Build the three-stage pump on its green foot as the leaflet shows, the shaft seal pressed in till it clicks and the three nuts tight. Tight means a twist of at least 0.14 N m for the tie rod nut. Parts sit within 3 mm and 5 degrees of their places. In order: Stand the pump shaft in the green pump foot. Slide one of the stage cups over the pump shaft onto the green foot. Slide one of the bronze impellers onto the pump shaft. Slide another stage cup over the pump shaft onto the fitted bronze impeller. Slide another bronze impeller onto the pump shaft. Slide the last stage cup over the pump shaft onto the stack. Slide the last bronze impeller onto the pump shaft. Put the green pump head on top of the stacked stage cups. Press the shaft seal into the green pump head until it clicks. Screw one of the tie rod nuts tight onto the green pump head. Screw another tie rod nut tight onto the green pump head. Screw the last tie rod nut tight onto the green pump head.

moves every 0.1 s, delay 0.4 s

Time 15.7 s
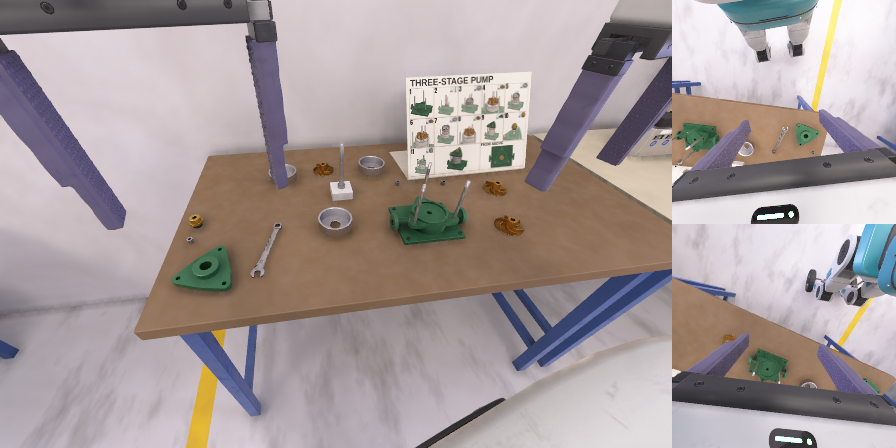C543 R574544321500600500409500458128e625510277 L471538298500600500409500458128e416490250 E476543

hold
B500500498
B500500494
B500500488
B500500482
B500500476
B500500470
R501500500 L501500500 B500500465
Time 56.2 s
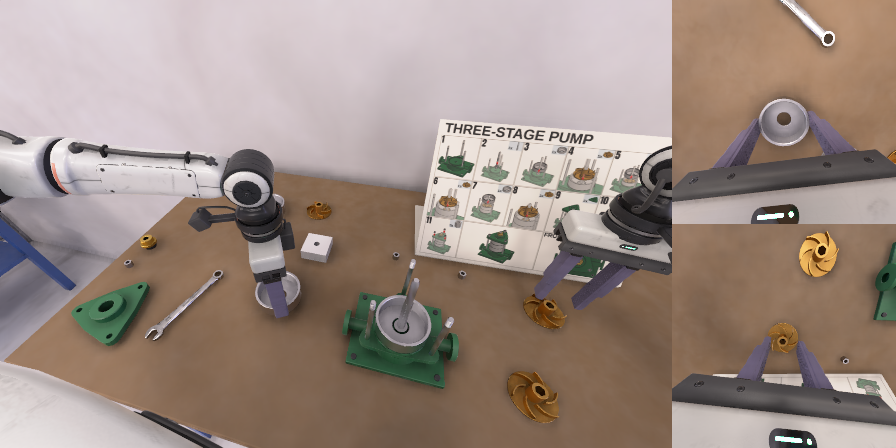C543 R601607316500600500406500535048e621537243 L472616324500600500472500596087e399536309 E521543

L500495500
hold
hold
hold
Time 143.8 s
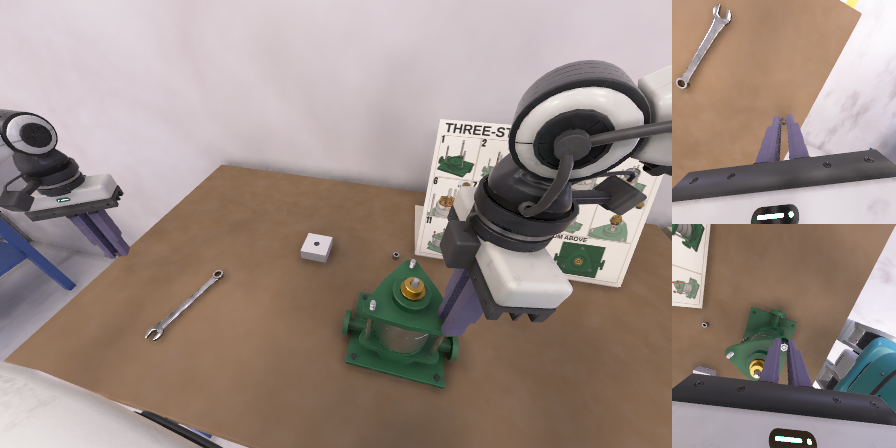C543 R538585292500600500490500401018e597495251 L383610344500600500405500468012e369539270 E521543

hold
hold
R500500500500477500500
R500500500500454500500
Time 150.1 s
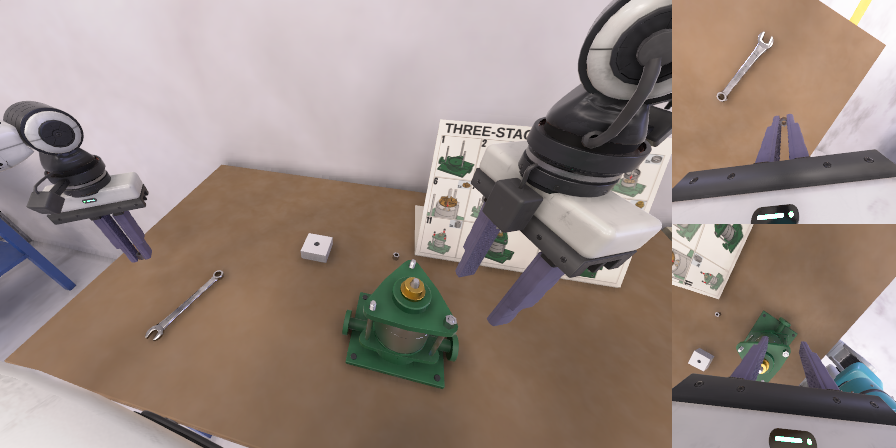C543 R551574298499600500522500402062e606499246 L406604336499600501407499463012e369539271 E521543

R542505521 L548487483500497499500
R539504519e502505501 L548487483500497500500e517489528
R531504515e502506502 L548487483499497500500
R522502511 L548487483499496499500
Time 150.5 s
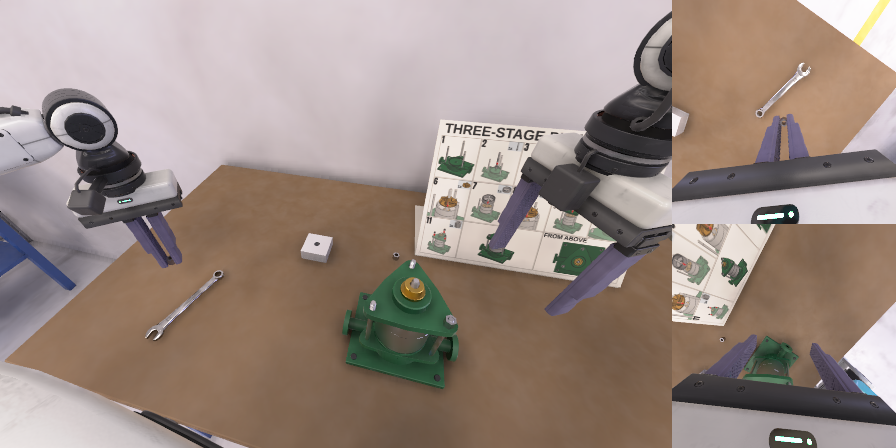C543 R570576308499600500522500402100e611505245 L428598328499600500409500458012e373537280 E521543

R511501506 L548488483499496499500
L548488483500497499500
R500500500 L548487483500497499500
L548487483500497499500e540482528
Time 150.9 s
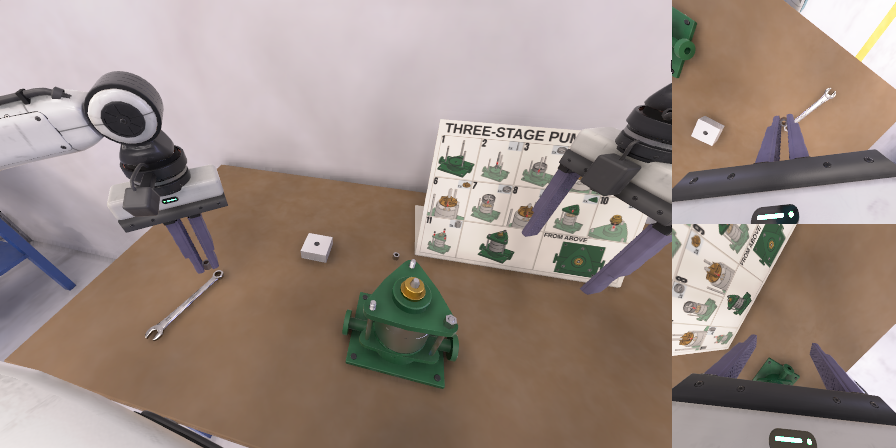C543 R586578315499600500522500402100e612508245 L449592321499600500411499454012e382532294 E521543

L549487483500497499500e543480525
L548488483499497499500e546481521
L548488483499497499500
L548487483500497499500
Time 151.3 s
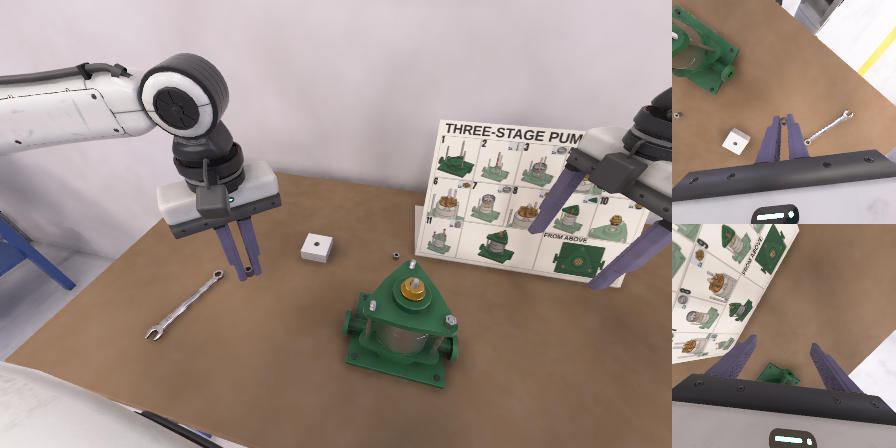C543 R588579316499600500522500402100e613508245 L471587313499600500414499449012e399525308 E521543

L548488483500497499500
L546491484500497499500
L538494486500497499500
L528498490500498499500
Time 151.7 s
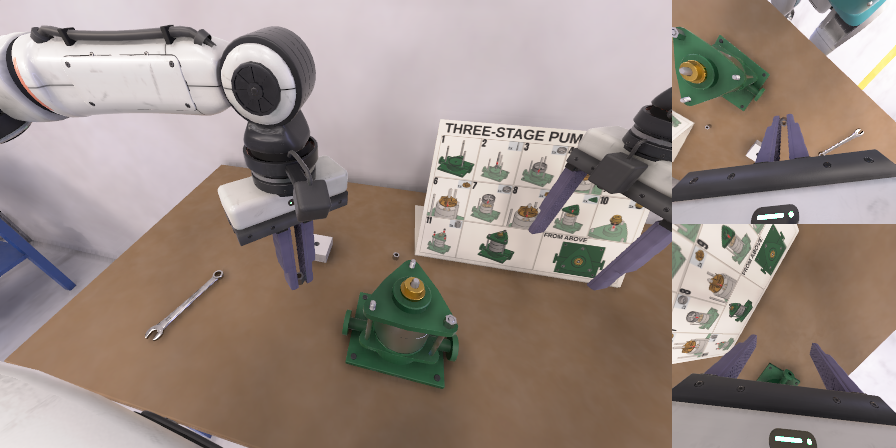C543 R588578316500600500522500402100e613508245 L492581305499600500416499445012e422516316 E521543

L515500495
L504500499
hold
hold
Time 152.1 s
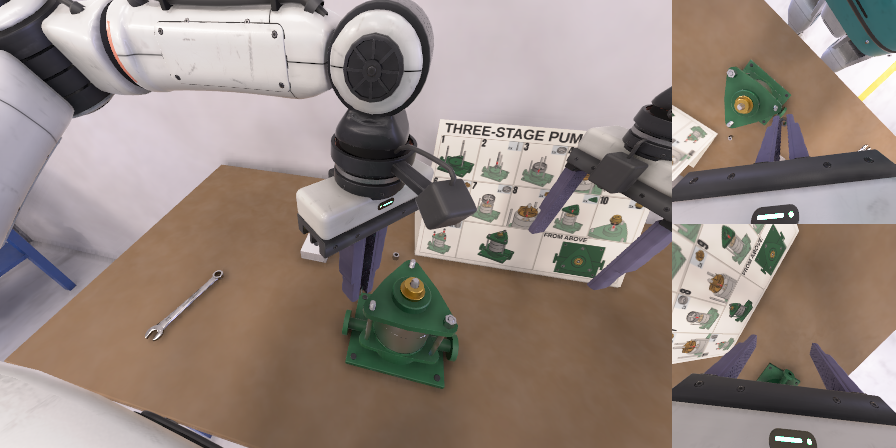C543 R588578316500600500522500402100e612508245 L511577299499600500419499441012e440512318 E521543

hold
hold
L500506500
L500511500
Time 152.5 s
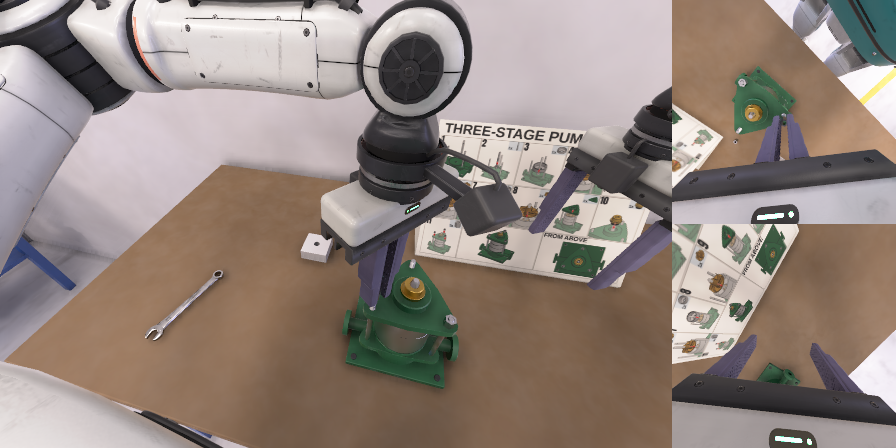C543 R588578316500600500522500402100e613508245 L513577298500600500419500441012e441512318 E521543

L501511500
L501509500
L500508500
L499508500
hold
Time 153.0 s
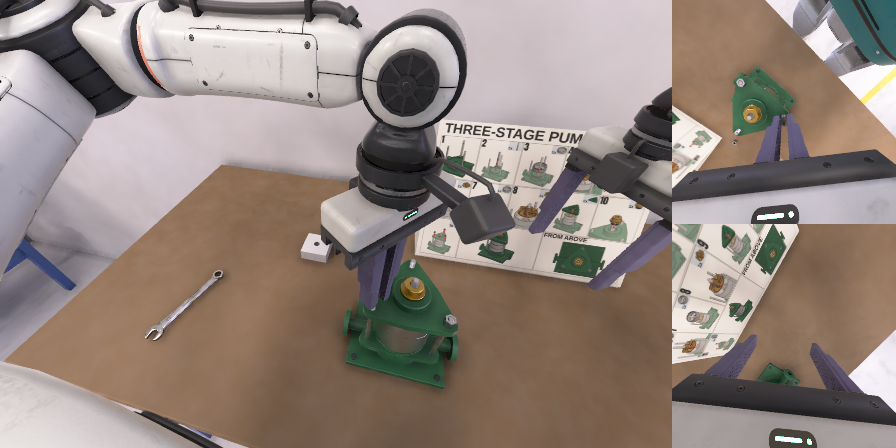C543 R588578316500600500522500402100e613508245 L513580298500600500419500441012e441514319 E521543

L500501500
hold
hold
L500501500500524500500e500503501
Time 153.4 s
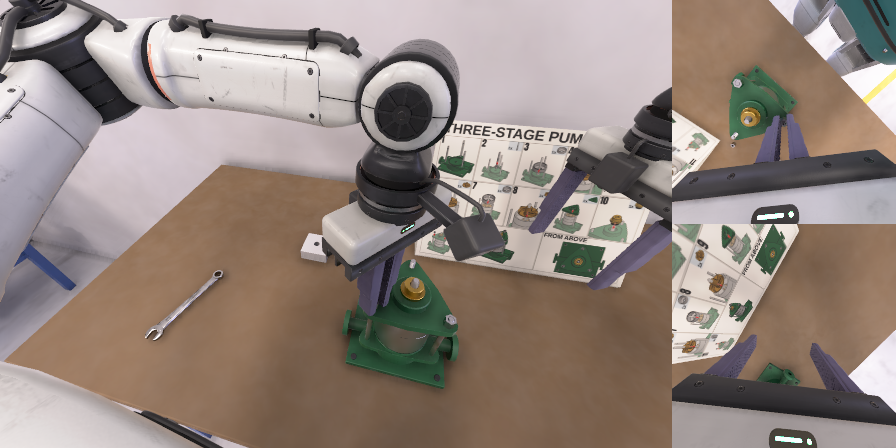C543 R588578316499600500522500402100e613508245 L513584298500600500419500441012e441515319 E521543

L500501500500549500500
L500501500500558500500
L500501500500558500500e501508502
L500501500500558500500
L500501500500559500500
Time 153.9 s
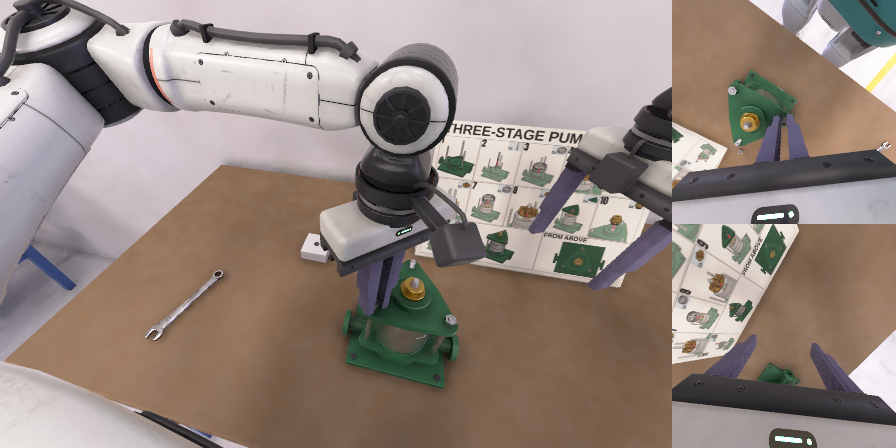C543 R588578316500600500522500402100e613508245 L513584298500600500403500474012e441517320 E521543

L500501500500558500500
L500501500500558500500
L500501500500558500500e502506501
L500501500500558500500
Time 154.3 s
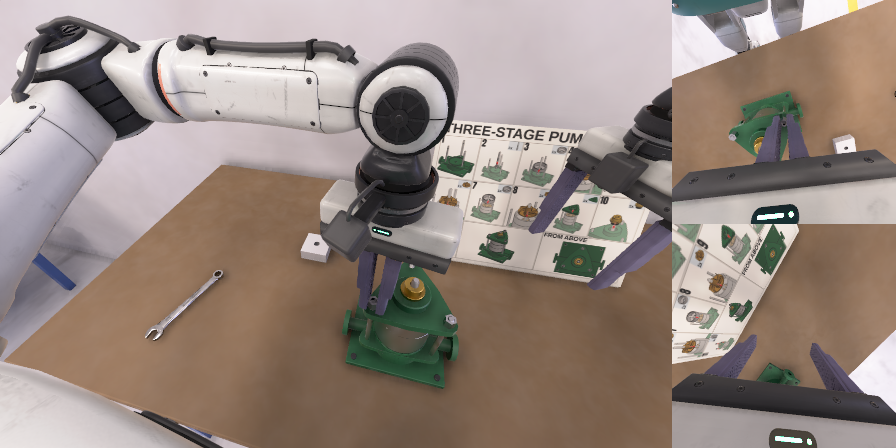C543 R588578316499600500522500402100e613508245 L513584298500600500419500559012e442521321 E521543

L500501501500558500500
L500501501500558500500
L500501501500558500500
L500501501500558500500e501507501
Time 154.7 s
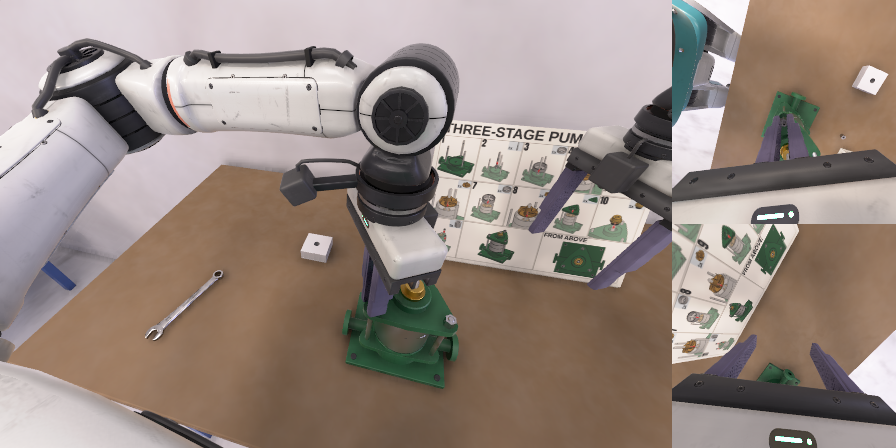C543 R588578316500600500522500402100e613508245 L513584298500600500496500600012e442525322 E521543

L500501501500558500500
L500501501500558500500
L500500501500558500500e502504500
L500500501500558500500e497494500
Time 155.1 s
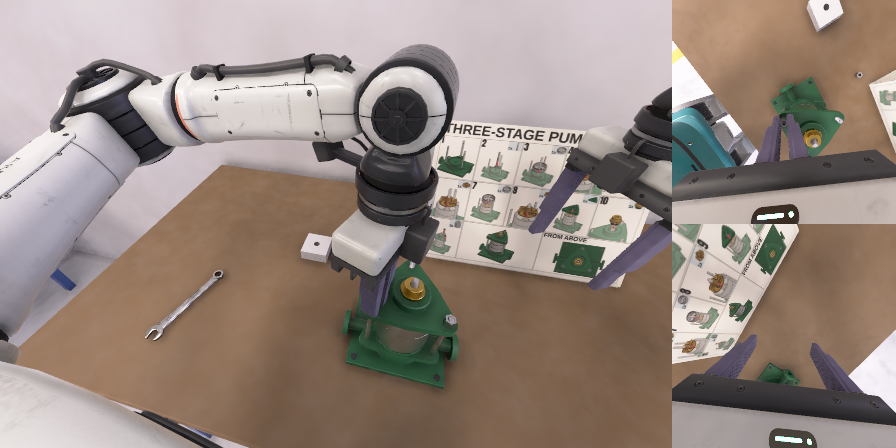C543 R588578316500600500522500402100e613508245 L513584298500600500575500566012e443529322 E521543

L500500501500557499500e498493499
L500500501500557499500
L500500501500558500500
L500500501500558500500e500506501
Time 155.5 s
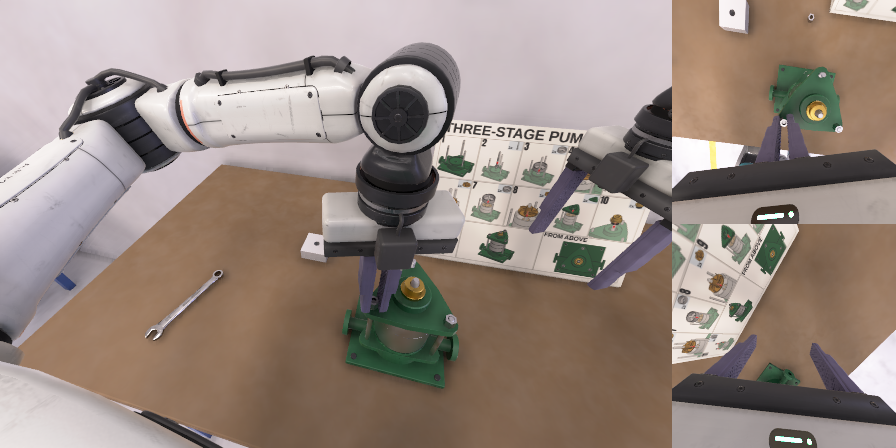C543 R588578316499600500522500402100e613508245 L513584298500600500598500482012e443530322 E521543

L500500501500558499500
L500500501500554500515
L500500501500535500510
L500500501500514499500
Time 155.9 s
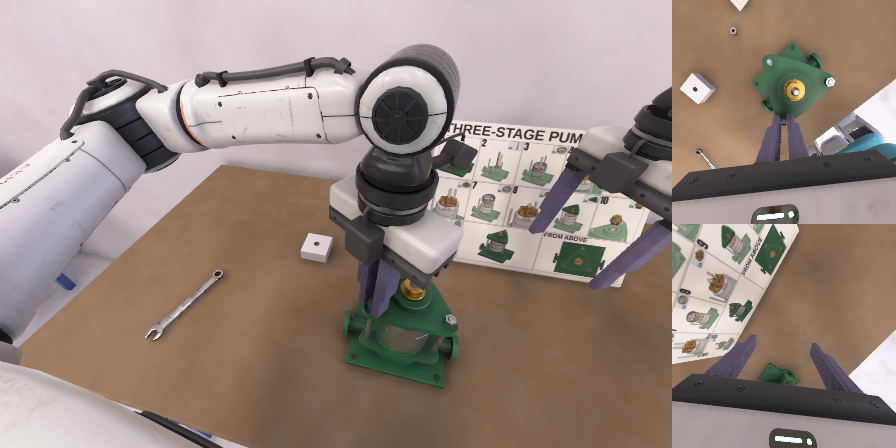C543 R588578316499600500522500402100e613508245 L513584298500600500548500412012e444532322 E521543

L500500500500504500500
hold
hold
hold
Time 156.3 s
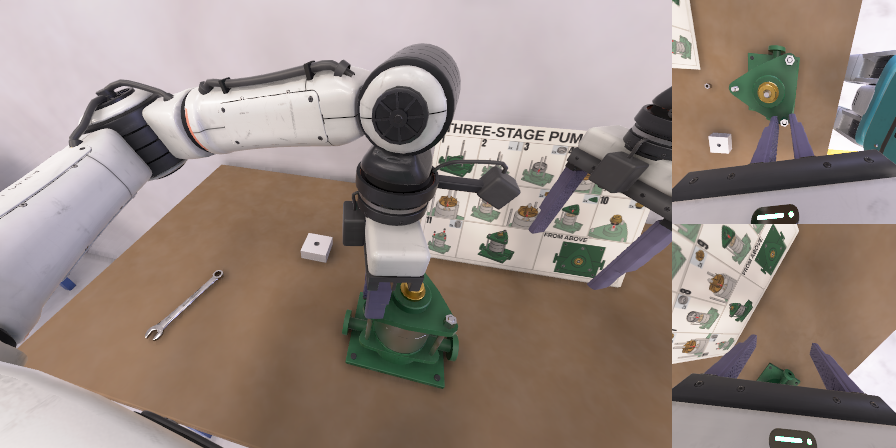C543 R588578316499600500522500402100e613508245 L513584298500600500496500400027e444534323 E521543

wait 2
L500500500500476500500e498496500
L500500500500452500500e493482499
L500500500500444500500e494478498
L500500500500444500500
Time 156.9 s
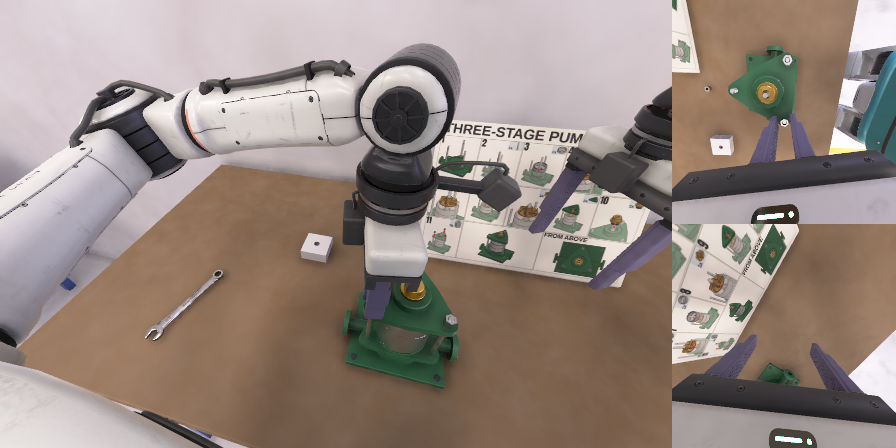C543 R588578316500600500522500402100e613508245 L513584298500600500495500400022e445534323 E521543

L500500500500444500500e497492499
L500500500500444500500
L500499500500444500500e498490498
L500500499500444500500
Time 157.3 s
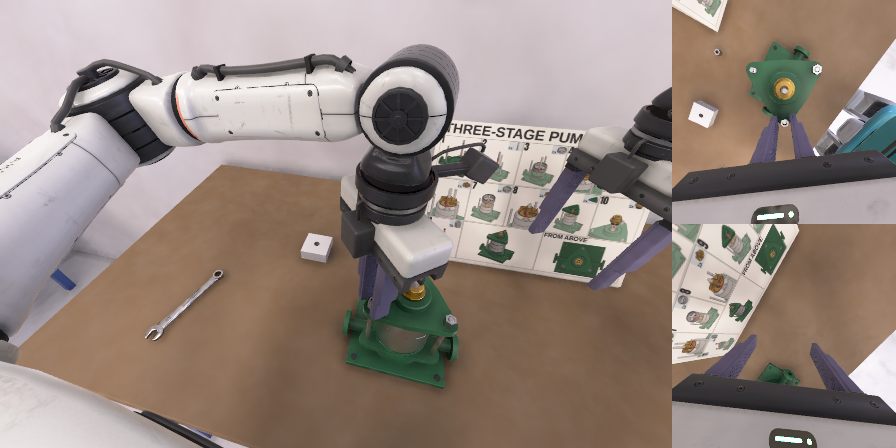C543 R588578316500600500522500402100e613508245 L513584298500600500560500420022e443527322 E521543

L500500500500444500500
L500500500500444500500e499490498
L501500500500444500500
L500500500500444500500
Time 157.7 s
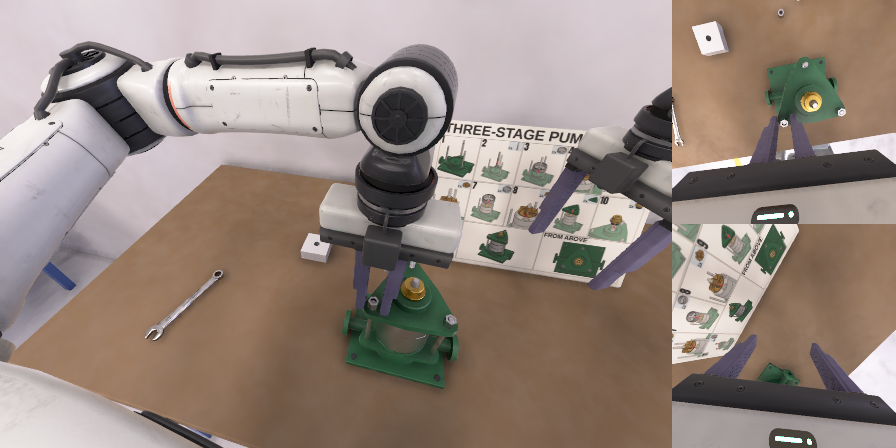C543 R588578316500600500522500402100e613508245 L513584298500600500600500493022e442523321 E521543

L500500500500444500500e499489497
L500500500500444500500e500493498
L500499500500444500500
L500500500499444500500
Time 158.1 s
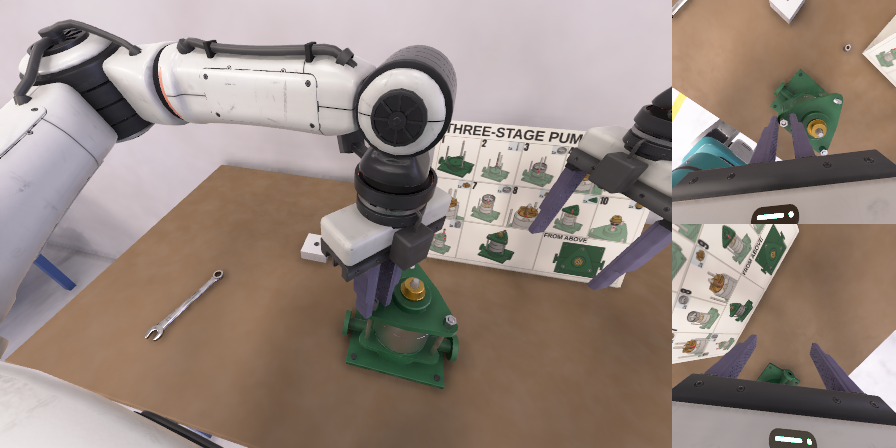C543 R588578316500600500522500402100e613508245 L514584298500600500570500572022e441520320 E521543

L500500500500444500500
L500500500500444500500e500488496
L500500500500444500500
L500500500500444500500
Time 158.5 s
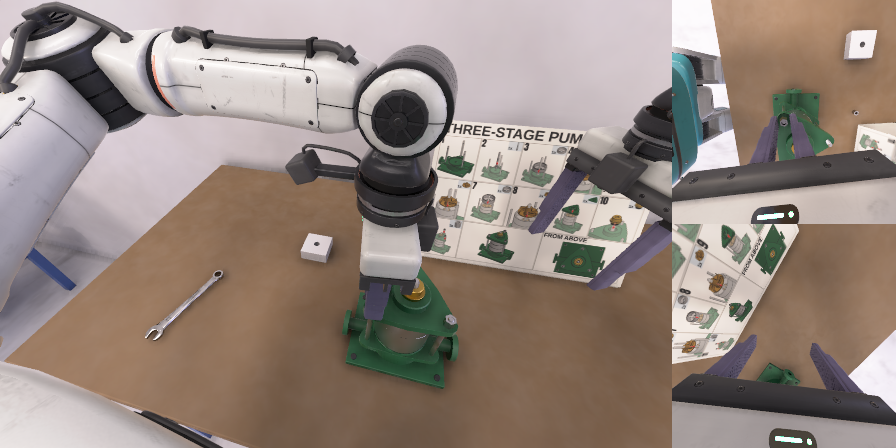C543 R588578316499600500522500402100e613508245 L513584298500600500491500600022e441516320 E521543

L500500500499444500500e500487495
L500500500499444500500
L500499500500444500500
L500500500500447500478
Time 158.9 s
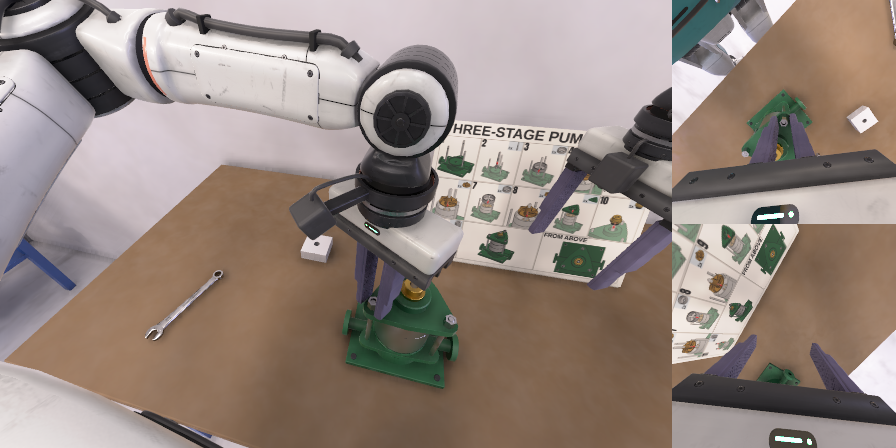C543 R588578316499600500522500402100e613508245 L513584298500600501418499557022e441512318 E521543

L500500500500466500500
L500500500500486500500
hold
hold
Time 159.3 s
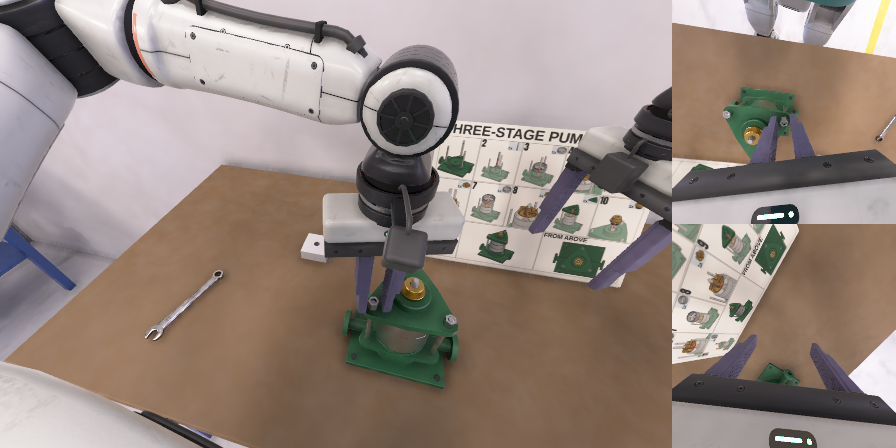C543 R588578316500600500522500402100e613508245 L513584298500600500403500475022e441506316 E521543

hold
hold
L500500500500524500500e500503501
L500500500500548500500
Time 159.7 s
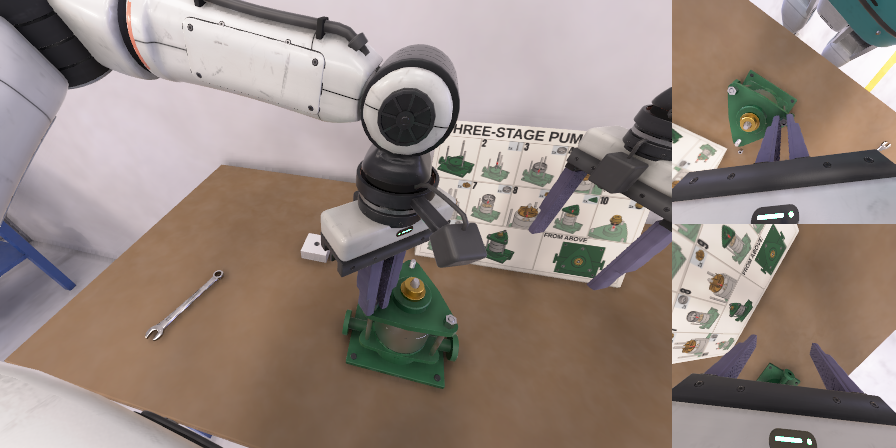C543 R588578316500600500522500402100e613508245 L513584298499600500411499454012e441506316 E521543

L500500500500555500500
L500500500500556500500e500512505
L500500500500556500500
L500500500500556500500
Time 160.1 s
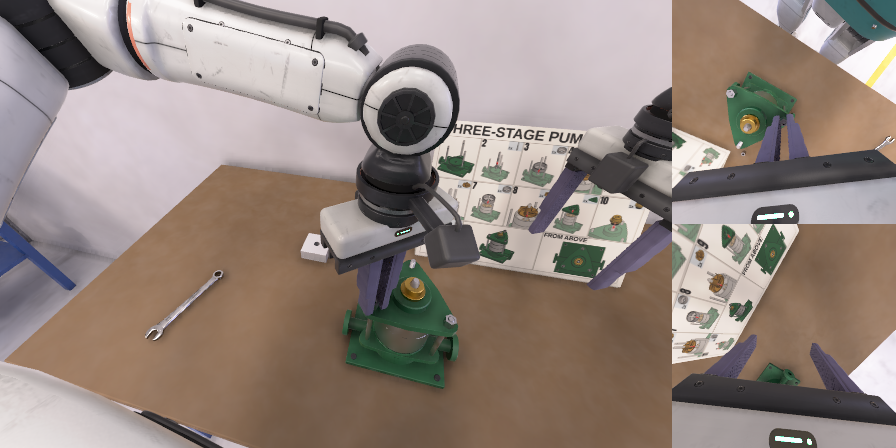C543 R588578316500600500522500402100e613508245 L513584298499600500402499479012e441507316 E521543

L500500500500556500500e500510504
L500500500500555500500
L500500500500555500500
L500500500500556500500e500511503
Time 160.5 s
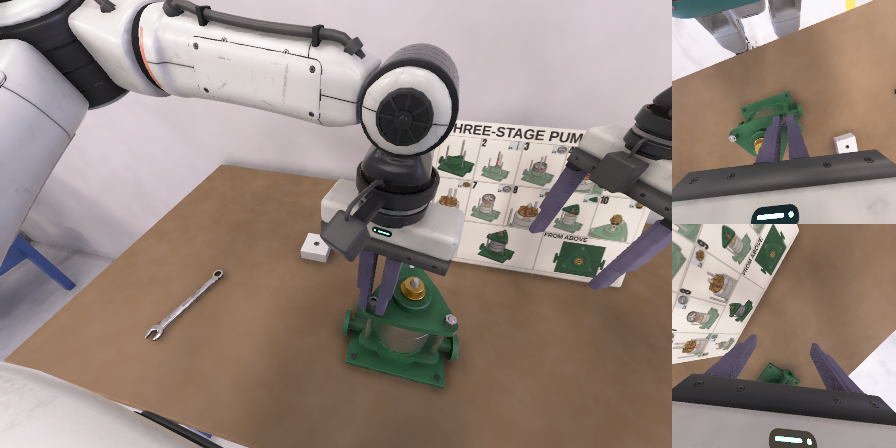C543 R588578316499600500522500402100e612508245 L513584298500600500420500560012e441513319 E521543

L500500500500556500500
L500500501500556500500e500508502
L500500501500556500500
L500500501500556500500
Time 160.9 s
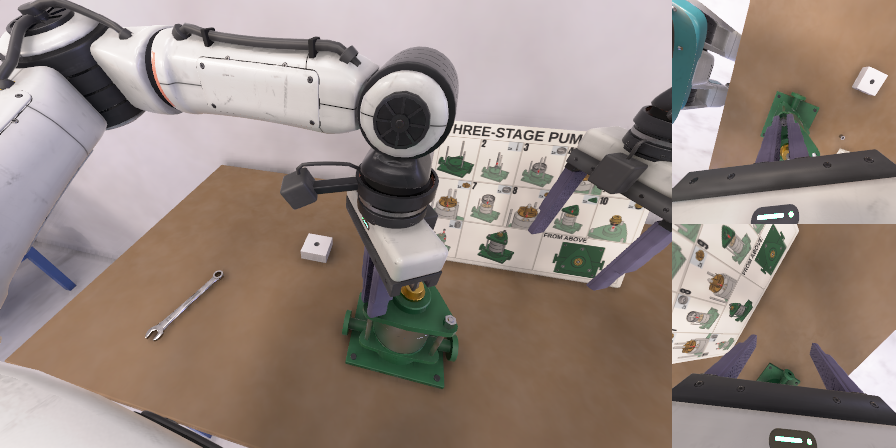C543 R588579316500600500522500402100e613508245 L513584298500600500494500600012e441518320 E521543

L500500501500556500500e501509502
L500500501500556500500
L500500501500556500500e501506501
L500500501500555500500
